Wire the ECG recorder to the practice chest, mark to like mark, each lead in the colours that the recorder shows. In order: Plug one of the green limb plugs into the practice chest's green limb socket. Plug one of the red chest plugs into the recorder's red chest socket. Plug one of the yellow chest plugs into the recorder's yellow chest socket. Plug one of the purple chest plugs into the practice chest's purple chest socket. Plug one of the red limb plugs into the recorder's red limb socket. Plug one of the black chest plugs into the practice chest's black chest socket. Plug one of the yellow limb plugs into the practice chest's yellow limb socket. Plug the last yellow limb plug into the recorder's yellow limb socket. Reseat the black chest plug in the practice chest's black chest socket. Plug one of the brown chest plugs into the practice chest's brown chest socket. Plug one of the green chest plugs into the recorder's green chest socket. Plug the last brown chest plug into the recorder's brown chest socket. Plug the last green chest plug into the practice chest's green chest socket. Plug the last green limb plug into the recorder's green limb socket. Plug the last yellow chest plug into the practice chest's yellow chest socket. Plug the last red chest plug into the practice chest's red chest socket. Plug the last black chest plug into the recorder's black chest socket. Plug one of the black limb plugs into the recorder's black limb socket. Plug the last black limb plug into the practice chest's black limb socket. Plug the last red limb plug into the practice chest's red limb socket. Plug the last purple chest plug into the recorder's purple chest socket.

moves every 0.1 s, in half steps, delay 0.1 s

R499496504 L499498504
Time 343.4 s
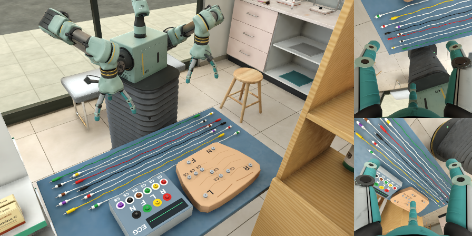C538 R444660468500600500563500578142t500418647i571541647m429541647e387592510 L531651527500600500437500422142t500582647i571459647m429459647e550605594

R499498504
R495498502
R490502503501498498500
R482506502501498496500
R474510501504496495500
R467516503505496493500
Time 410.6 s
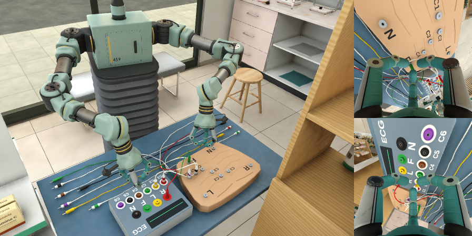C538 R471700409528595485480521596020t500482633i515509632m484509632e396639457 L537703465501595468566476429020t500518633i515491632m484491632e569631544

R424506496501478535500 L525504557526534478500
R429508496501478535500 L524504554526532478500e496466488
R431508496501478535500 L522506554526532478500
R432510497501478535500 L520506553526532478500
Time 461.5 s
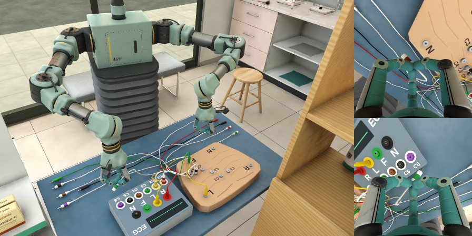C538 R454703411509598482418518554002t500489632i506503630m493506632e388630456 L543706487513599494549489413002t500508632i507496629m493493633e571625547

R536486508515534474500 L489488431471474519500
R538486508515536474500 L487490428472474517500
R538488508515536474500 L486490426472474517500
R541488510513536473500 L486492421472474517500
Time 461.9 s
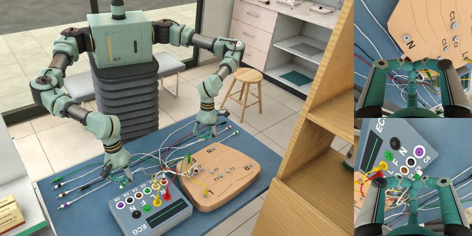C538 R461701411522597488435524572002t500489632i506503630m493506632e389633456 L540704474504598479563481425001t500508632i507496629m493493633e571630547

R542490508513536473500 L486492417471474519500
R546492509513536473500 L485494408470474516500
R550492509515536474500 L482498403472474517500
R558498512514534475500 L482504405478480513500e463532447
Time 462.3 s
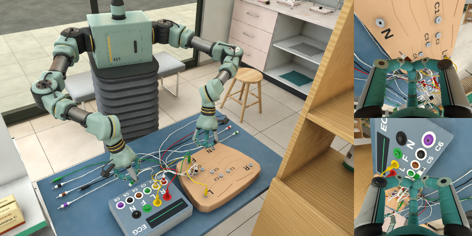C538 R469699413534593489456526586002t500489632i506503630m493506632e389637457 L538703459498593463576477439001t500508632i507496629m493493633e569636544

R563502514513532477500 L483508414486488509500i497502499m507507494
R555516513508522484500 L487514435492494503500t500493496i496502498m508507493
R541522510 L489520457i497502499m507507494
R523520507 L495516479t500494496i497502498
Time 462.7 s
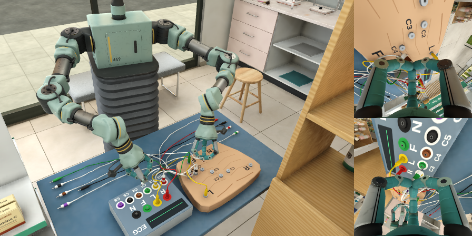C538 R480700414545589489477523594002t500489632i506503630m493506632e393642458 L535705443496589454583477449001t500508632i506496629m493493633e563640536

Lt500494496m508507494
L498498499498500499500
hold
hold
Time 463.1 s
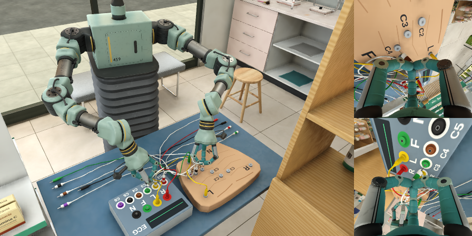C538 R483703415545588489478523595002t500489632i506503630m493506632e396644458 L535707440497588453583476449001t500508633i507496630m493493633e561642533

hold
hold
R496504500 L499504504
R494510500 L500510506
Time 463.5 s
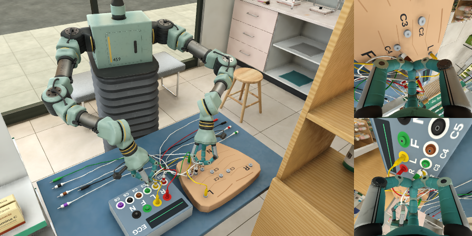C538 R483703415545588489478523595002t500489632i506503630m493506632e396644458 L535707440497588453583476449001t500508633i507496630m493493633e561642533

R497514501 L497514503
R502514505 L494512500
R506512507 L490512498
R506510507 L490512498t500493495i496502497m508507492
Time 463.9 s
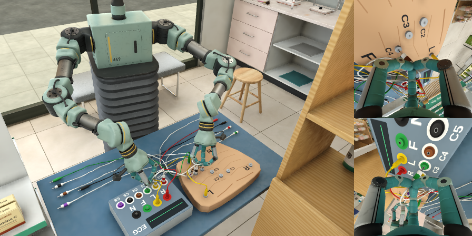C538 R483705415545588489478523595002t500489632i506503630m493506632e396646459 L535709440497588453583476449001t500508633i507496630m493493633e561643533

R504508506 L494512500t500492495i495503497m509508492
R502506505 L497510501t500491494i494504496m510509491
R497506501 L503508503m511509491
R492504499 L505508509m511509490
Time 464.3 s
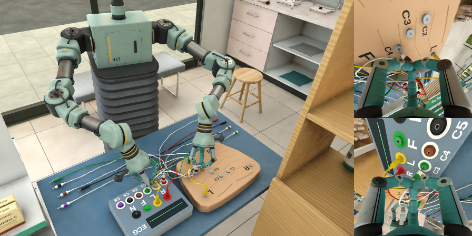C538 R484707415546588489478523595002t500489632i506503630m493505632e397647459 L533711440496588453583476449001t500508633i506496629m493493633e560645532

R488502497t500504498i497499499m505496496 L508506512
R486502499t500505497i496498498m506496495 L509506516
R485502500t500506496i495498497m507495494 L508504523
R482500502t500507496i494497496m509495493 L507504526
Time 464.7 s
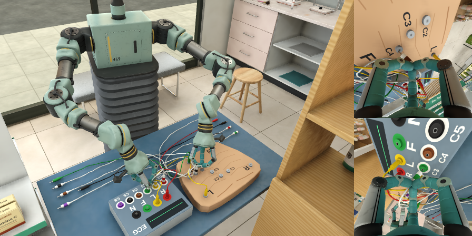C538 R483707415546588489478523595002t500489632i506503630m492505632e396647459 L534711440496588452583476449001t500508633i506497629m492494633e560645533

R480500501i493497496m510494493 L507502531
R480500501t500508495i493497495m511494492 L508500529
R483500500 L506498522
Ri493496495 L503496514i495503496m510508491
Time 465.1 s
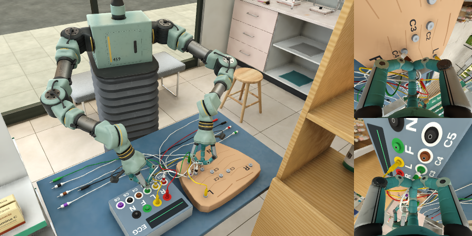C538 R480707414546588489478523595001t500490632i505503630m492505632e394647459 L535711445497588453583476450000t500508633i506496630m493494633e563645537

R491498501 Lt500493495i496502498m508507493
hold
L497496503
Rt500507496i494497496m510494493
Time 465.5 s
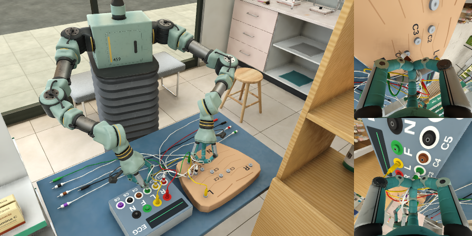C538 R479707414546588489478523595001t500490632i505503630m492505633e392647459 L536711446497588453583476450001t500508633i506496630m493493634e564644538

Rt500506496i496498497m508495494
Rm509495493
Rt500507496i494497496m510494493
Rt500508495i493496495m511493492
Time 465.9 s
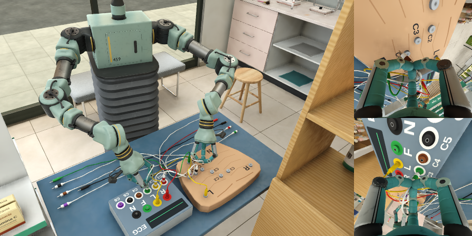C538 R479707414546588489478523595001t500490632i505503630m492505633e392647459 L536711446497588453583476449001t500508633i506496630m493493634e564644538

Rt500506496i496498497m509495494
hold
hold
hold
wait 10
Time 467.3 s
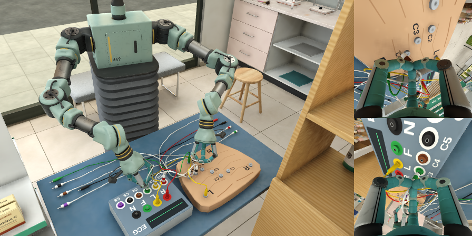C538 R479708414545588489478523595001t500490632i505503631m492505633e392647459 L536711446497588453583476449001t500508633i506496630m493493634e564644538

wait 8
L499486502
L499478502
L499468502
L497468503
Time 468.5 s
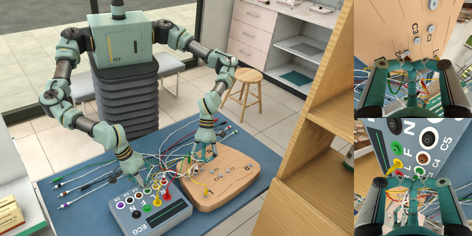C538 R479708414546588489478523595001t500490632i505503631m492505633e392647459 L536710446497588453583476449001t500508633i506496630m493493634e564644538

L497474503
hold
hold
hold
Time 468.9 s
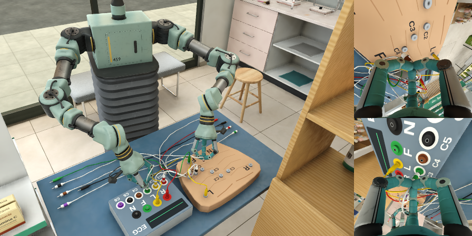C538 R479708414546588489478523595001t500490632i505503631m492505633e392647459 L536706446497588453583476450001t500508633i506496630m493493634e565641538

L498490495
L494484487
L492486477
L491496473
L493508474
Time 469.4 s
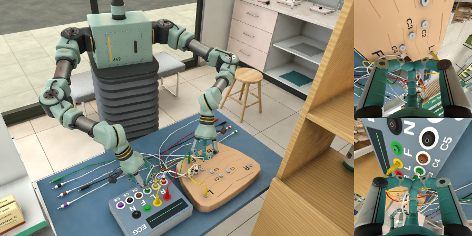C538 R479708414545588489478523595001t500490632i505503631m492505633e392647459 L535705444497588453583476449001t500508633i506496630m493493634e564641537

L493514480
L495512490
hold
hold
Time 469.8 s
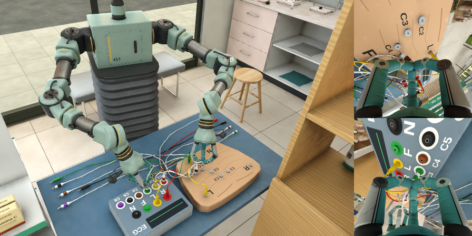C538 R479708414546588489478523595001t500490632i505503631m492505633e392647459 L534707440497588453583476449001t500508633i506496630m493493634e561642533

hold
L502502505
L503510508
L502514505
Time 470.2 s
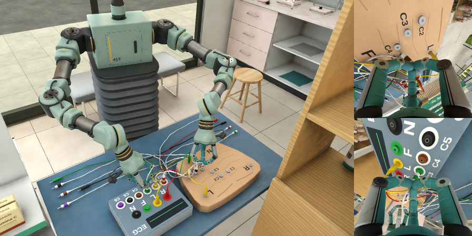C538 R479708414546588489478523595001t500490632i505503631m492505633e392647459 L535707440497588453583476449001t500508633i506496630m493493634e561642533

L496514500
L493510497
L491508496
L492506499
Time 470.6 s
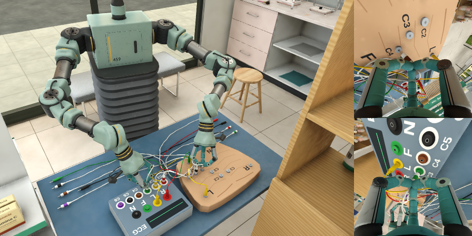C538 R479708414545588489478523595001t500490632i505503631m492505633e392647459 L535710440497588453583476449001t500508633i506496630m493493634e560644533

L496506500
L500506504
L503506508t500492495i495503497m509508492
L506504513t500491494i494503496m510509491
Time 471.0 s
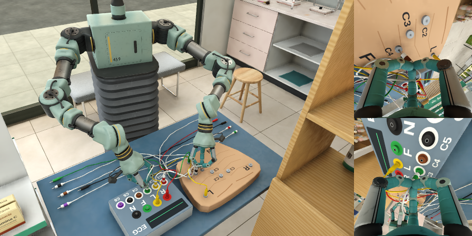C538 R479708414546588489478523595001t500490632i505503631m492505633e392647459 L534711440497588453583476449001t500508633i506496630m493493634e560645533

L505502515t500490493i493504495m511509490
L505502519m512509490
L506502524
L504500527
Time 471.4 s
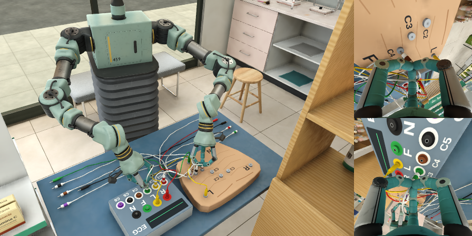C538 R479708414546588489478523595001t500490632i505503631m492505633e392647459 L535711441497588452583476450000t500508633i506496630m493493634e561645534

L503500529
L502502527
L501502520
hold
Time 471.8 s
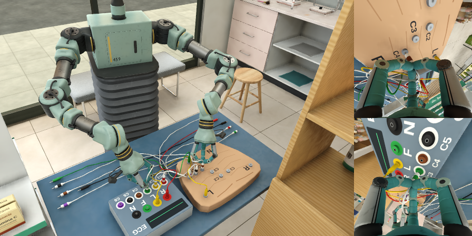C538 R479708414546588489478523595001t500490632i505503631m492506633e392647459 L535711445497588453583476450000t500508633i506496630m493493634e563645537

hold
L500500504
hold
hold
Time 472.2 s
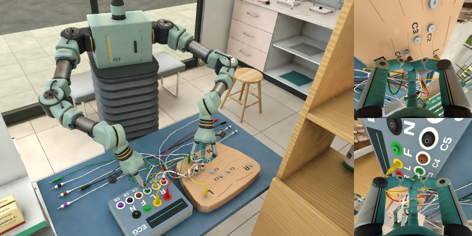C538 R479708414546588489478523595001t500490632i505503631m492505633e392647459 L536711446497588453583476450000t500508633i506496630m493493634e564645538

R499502504 L499506504
R499508504 L499512504
R497516503 L499518504
R497522503t500507496i494497496m510494493 L500522504
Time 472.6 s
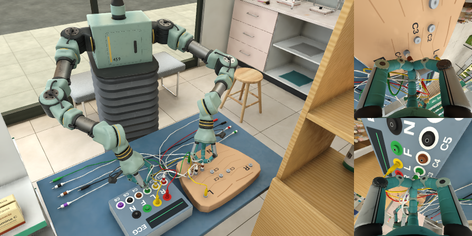C538 R479708414546588489478523595001t500490632i505503630m492505633e392647459 L536711446497588452583476450000t500508633i506496630m493493634e564645538

R497526501t500508495i493496495m511493492 L500526504e492510493
R499528502i493496494m512492490 L499528502
R497526501 L499528504
R497526501m512492491 L498530506
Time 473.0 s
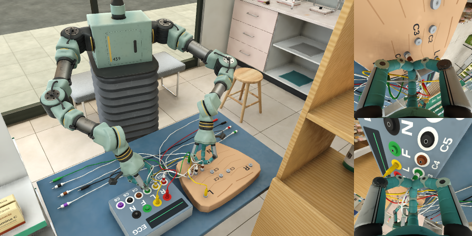C538 R479710414546588489478524595001t500490632i505503630m491505633e393649459 L536713446497587452583475450001t500508633i506496630m493493634e563646538

hold
L499526504
R496512500 L499514504
R496502500 L499504504
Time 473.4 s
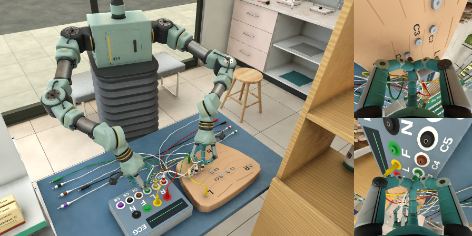C538 R479710414547588488478524595001t500490632i504503629m491505633e394649459 L536713446497587451583475450001t500508633i506497630m492494633e563646538

R496500500 L499502504
hold
R496500500 L498502506
hold
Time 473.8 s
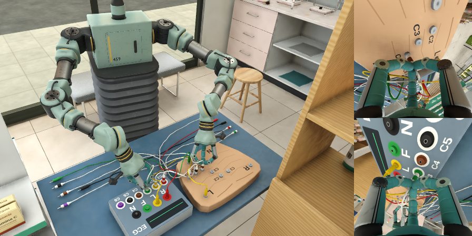C538 R479710414546588489478523595001t500490633i504503630m491505633e393648459 L536713446497588453583476450001t500508633i506496630m492493634e563646538

hold
R497498501t500507495i494497496m511494492 L499498504t500492495i495503496m511508491
R497496501t500501497i501500499m504497495 L499496504t500499497i501500499m503504495
R497494501t500494500i508505502m496502499 L499492504t500507499i507496501m495499498
R496492500t500492501i511506503m493504500 L499490504t500510500i510495502m492498499
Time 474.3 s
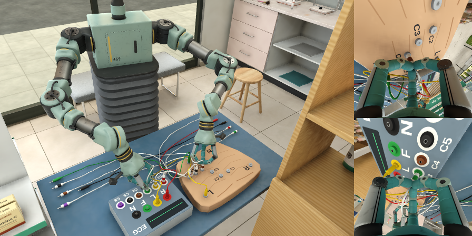C538 R479710414545588489478523595002t500490632i505503630m491506632e393648459 L536713446497588453583476449002t500509632i506496630m492493633e563645538

R493486502t500492501m493504501 L498484506t500510501m492497500
R489480506t500496500 L497480512t500505501m493497501
R479470509t500499500m498501500 L500472522t500501500m494498501
R466462510 L506462535m496498501
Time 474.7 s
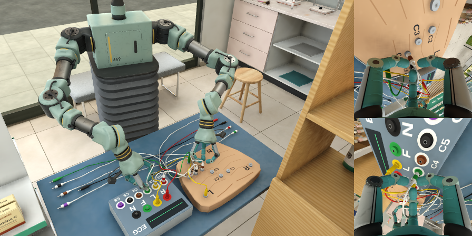C538 R478708414545588489478523595020t500482632i515509633m484509633e392647459 L536711447497588453583476450020t500519633i515492632m485491632e564644539

R442458511499498502500 L517458554503502499500
R421460514500494506500 L533458573506504496500m501500500
R404468514498488516500 L545468587516512491500m502501500
R400480514496480526500 L555478590524520488500
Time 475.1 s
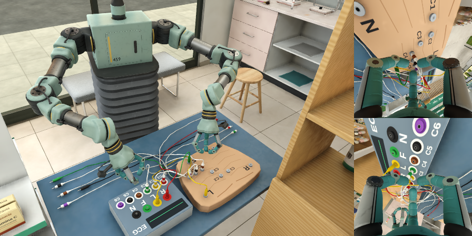C538 R468701416544589489476523594020t500482633i515509633m484509633e382643458 L540705456497589455582476448022t500518633i516491632m482490633e569640545

R402490513493476534500 L554488586530524484500m502501500
R412498510492474536500 L553496579533526483500
R421504510493472538500 L547500570533526481500
R425506509493472538500 L546504563533528481500
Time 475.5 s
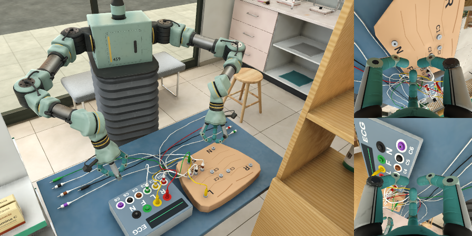C538 R451700418528596490459521589020t500482633i515509633m484509633e374636458 L549703471501596471571479433020t500518633i516491632m484491633e573633553

R429508511493474538500 L542506562533528481500
R431510511492474536500 L541506559533526483500e496468483
R434512510492474536500 L539506558533526483500e495468481
R434512508492474536500 L540508557533526481500e493474480
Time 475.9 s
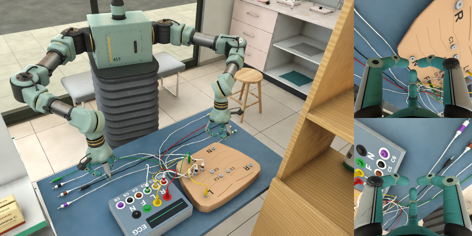C538 R439702419508599489441513580020t500482633i515509633m484509633e372630457 L557705482508599489557486419020t500518633i516491632m485491633e574628554

R436514509494474536500 L538508556533526481500
R436514509494474536500 L538510556533526481500
R435520511493474538500 L537514558533526481500
R435520511492474538500 L539516558533526481500
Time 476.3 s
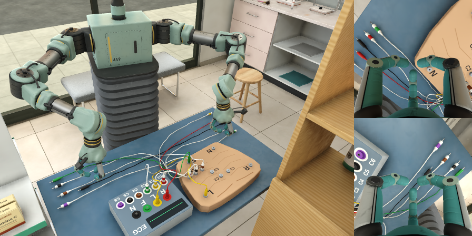C538 R427705420488598485428502569020t500482633i515509633m484509633e372626457 L565707492519598507543498410020t500518633i516491632m485491633e573623552

R433524512492472538500 L540518561533526481500
R431528511492474536500 L543522564533526481500
R427536512494474536500 L545528567533528483500
R423546510492474536500 L546538568533526483500
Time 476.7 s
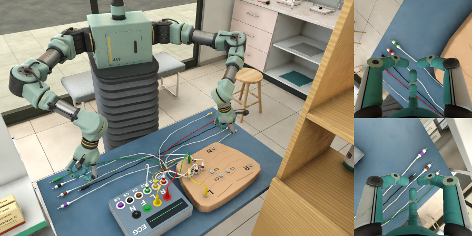C538 R415710422470593477419488557020t500482633i515509633m484509633e372624457 L573710503532592522529513405020t500518633i516491632m485491633e573622550

R426556507494476532500 L547550566527524485500
R433566506494480526500 L543560560523518485500
R450564502498488516500 L533562547514512491500
R466556499 L522554532
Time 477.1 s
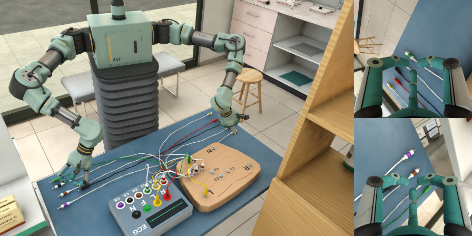C538 R402720422457585469415475546020t500482633i515509633m484509633e372627457 L581719514543585531517526405020t500518633i516491632m485491633e572625549

R483536500 L511534515
hold
hold
hold
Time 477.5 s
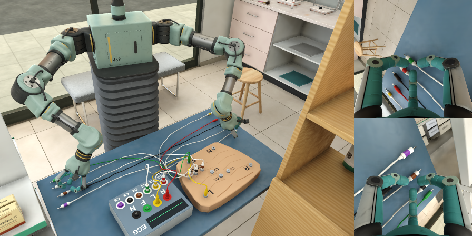C538 R399726422456584468415473545020t500482633i515509633m484509633e372632457 L583726517544584532516528405020t500518633i516491632m485491633e572629549

R496510500t500502500i498499500m502499500 L493512512498496499500
R494522500t500503499i496498498m503498499 L490526520497490501500t500498498i497501498m503502498
R490530498t500502500i499499500m502499500 L493534523t500498500i498501500m502501500
R490528498 L500530517t500497499i496502499m504502498
R493522497 L503522510t500495498i493504497m507504496
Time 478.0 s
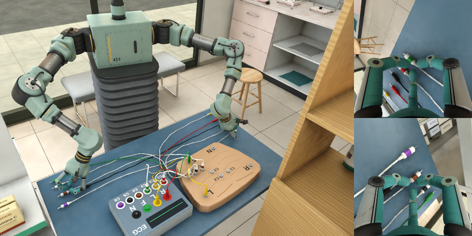C538 R399729422456584468415473545015t500484632i513508632m486508632e372635458 L582729519543584533520527406017t500517632i514492631m486492632e572632550

R496516499 L502514505t500499500i499500500m501501500
R497508501 L499508502t500501501i502499502m497498502
R497504501
Rm500499500 Lt500503502i503498502
